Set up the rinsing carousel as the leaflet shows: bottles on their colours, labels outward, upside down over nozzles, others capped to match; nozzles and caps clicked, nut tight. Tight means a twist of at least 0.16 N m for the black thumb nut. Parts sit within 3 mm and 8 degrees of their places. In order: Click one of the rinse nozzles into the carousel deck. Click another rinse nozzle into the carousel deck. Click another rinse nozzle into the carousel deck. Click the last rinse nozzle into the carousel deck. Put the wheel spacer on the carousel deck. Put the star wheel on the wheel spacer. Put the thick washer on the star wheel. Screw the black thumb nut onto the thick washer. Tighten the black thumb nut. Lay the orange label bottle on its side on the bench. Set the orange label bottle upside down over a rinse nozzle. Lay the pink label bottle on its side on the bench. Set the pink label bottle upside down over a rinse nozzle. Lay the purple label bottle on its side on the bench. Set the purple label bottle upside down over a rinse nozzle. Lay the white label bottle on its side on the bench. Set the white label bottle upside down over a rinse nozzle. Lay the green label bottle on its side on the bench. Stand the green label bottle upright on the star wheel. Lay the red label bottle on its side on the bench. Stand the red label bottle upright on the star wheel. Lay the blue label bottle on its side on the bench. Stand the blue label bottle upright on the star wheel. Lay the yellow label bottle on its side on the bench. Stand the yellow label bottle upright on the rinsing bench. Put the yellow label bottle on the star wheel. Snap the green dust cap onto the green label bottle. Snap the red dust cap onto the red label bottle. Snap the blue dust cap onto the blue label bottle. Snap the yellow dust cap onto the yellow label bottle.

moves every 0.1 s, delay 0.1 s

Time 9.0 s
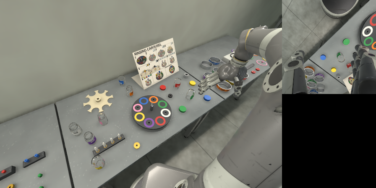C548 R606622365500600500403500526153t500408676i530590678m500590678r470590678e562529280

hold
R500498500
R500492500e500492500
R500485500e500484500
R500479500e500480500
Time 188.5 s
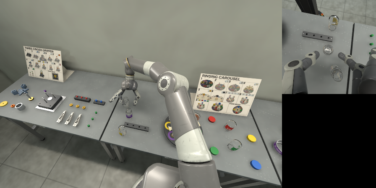C548 R478679386492587450401497511058t500458676i530625657m500539678r470625657e532588340

R499529488t500505500m500495500
R499519491t500505500m500495500
R499510495t500505500m500495500
Rt500505500m500495500
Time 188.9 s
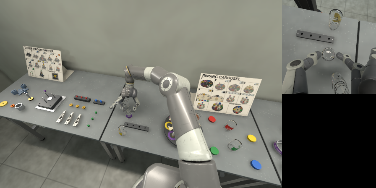C548 R477690381492586450401497511046t500464676i530625657m500533678r470625657e535591341

Rt500505500m500495500
Rt500505500m500495500
R500500499t500505500m500495500
Rt500502499i500499501m500495498r500499501
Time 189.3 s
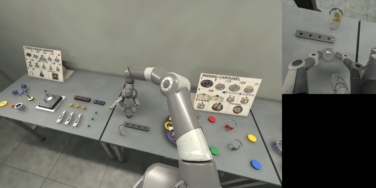C548 R477691381492587451401497511038t500468676i530625657m500529679r470625657e535591342

Rt500504499i500496504m500491497r500496504
Rt500507498i500493506m500487496r500493506
R501498500501501500500i500492507r500493506
R506489502504506500500t500509498i500490508r500492506
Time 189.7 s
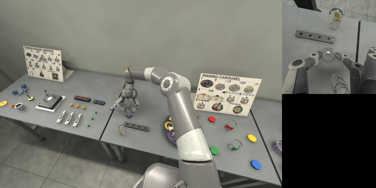C548 R477691381492587451401497511036t500468676i530619662m500527678r470620661e536591341

R513480505509513500500i500492506r500492506
R522480509514518499500r500492506
R529484512517522498500i500496503r500492505
R533488514520526496500t500508498i500497502r500492505
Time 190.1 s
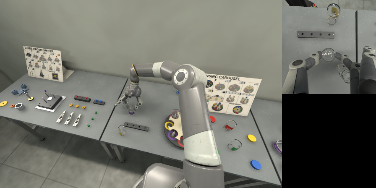C548 R484684384485594468405495532036t500469676i530610669m500528678r470611668e545577337

R536490516521527493500r500492505
R537493516520527491500r500492505
R536496517520527489500r500492504
R535499517518527487500
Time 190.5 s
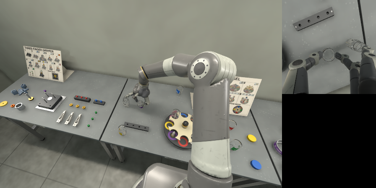C548 R501681392490599504425490566036t500469676i530608670m500528678r470602673e552557323

R534500517517526485500
R534503519515525483500i500499500r500497501e455495493
R533506519513525481500e453507501
R534512520511526479500i500498501
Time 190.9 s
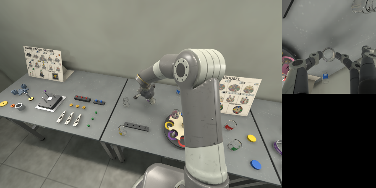C548 R517682400519595525454486588036t500469676i530607671m500528678r470596676e537550316

R535517522510526477500i500495503
R533521522508525476500
R530524520505522478500
R523524516503517482500
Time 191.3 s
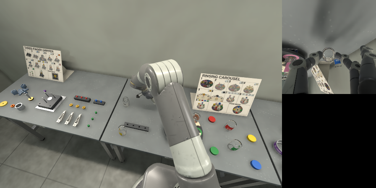C548 R533689409556580521487484598036t500469676i530603673m500528678r470595676e517564324

R515523510501511487500
R504521505500506492500
R494518502
R488516501
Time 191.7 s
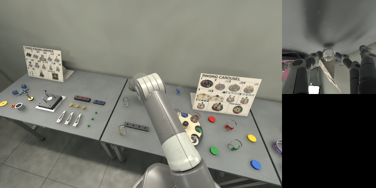C548 R538699413571570511500484599036t500469676i530602674m500528678r470595676e509584332

R488516500
R492513499
R496506500
R499501500
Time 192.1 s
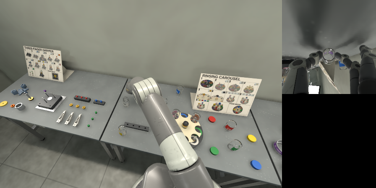C548 R534705413571569512499484599036t500469676i530602674m500528678r470595676e506591333

hold
hold
Rt500504499m500493499
Rt500501500m500499500
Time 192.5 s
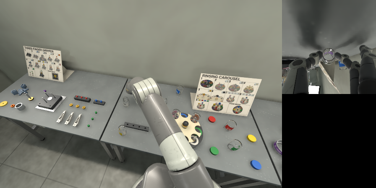C548 R534705413571569512499484599036t500469676i530602674m500528678r470595676e506592333

Rt500499500m500501500
Rt500497500m500502500
Rt500496500m500503500
Rt500492500i500505497m500508500r500507497
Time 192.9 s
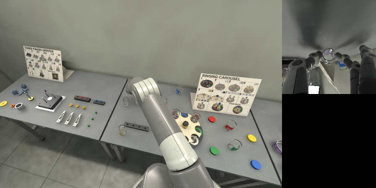C548 R534705413571569512499484599040t500467676i530602674m500530678r470595676e506591333

Rt500486500i500513491m500515500r500516491
Rt500489500i500518488m500513500r500517490
Ri500516488r500516490
Ri500511491r500514490
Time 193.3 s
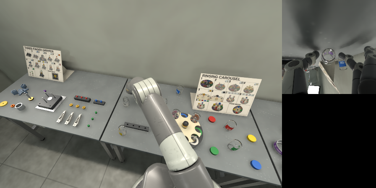C548 R534705413571569512499484599064t500456676i530615665m500543679r470610668e506591333

Ri500506495r500511491
Ri500504497r500508493
R503499500500499505500
R508498500501498515500i500501499
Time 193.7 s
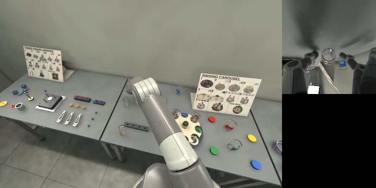C548 R534705413570570512499484599068t500454676i530624657m500545678r470623658e506591333

R513496500501497522500
R514496499501497526500
R513497499500497527500i500502498
R513496500500496526500
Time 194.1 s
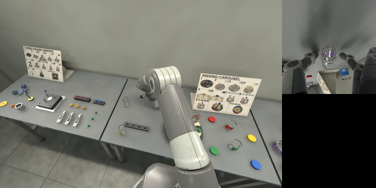C548 R538705413544589516500483598068t500454676i530623659m500545678r470624657e522576333

R513496501500496525500
R512498500500497524500i500503497
R512499500500498523500
R512499501500497522500e559502493
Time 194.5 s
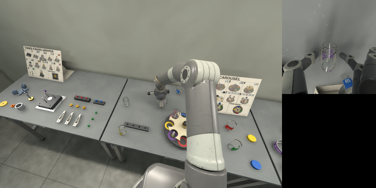C548 R543704412510598517501483599068t500454676i530623659m500545678r470624657e549568331

R513499501500497522500e556508493
R512500500500497523500e561516492
R513502501501497524500r500501500e566525490
R514502501501497526500e566534488
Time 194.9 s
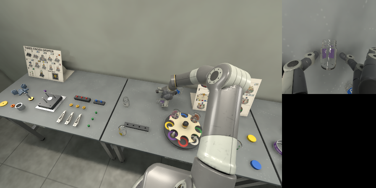C548 R547704413478596517501483599068t500454676i530622659m500545678r470624657e574571328

R515502501500496528500e566546486
R516503501500496530500
R515504501500497529500
R512503500500498523500
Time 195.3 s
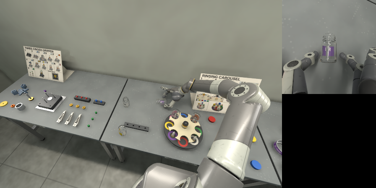C548 R552705413441579514502484599068t500454676i530622659m500545678r470625657e600590323

R507502500501499516500
R504501500501499509500
hold
hold
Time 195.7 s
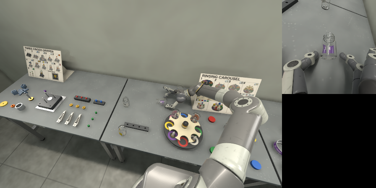C548 R555705413426566514503483599068t500454676i530622659m500545678r470625657e610606320

hold
hold
R498501500499501500500t500505500i500502498m500495500
R495501499499502500500
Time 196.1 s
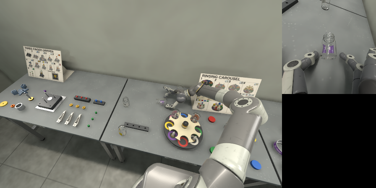C548 R555705413426566514504484599068t500454676i530622659m500545678r470625657e610606320

Rt500505500m500495500
Rt500505500i500503497m500494500
Rt500505500m500494500
Rt500505500m500494500
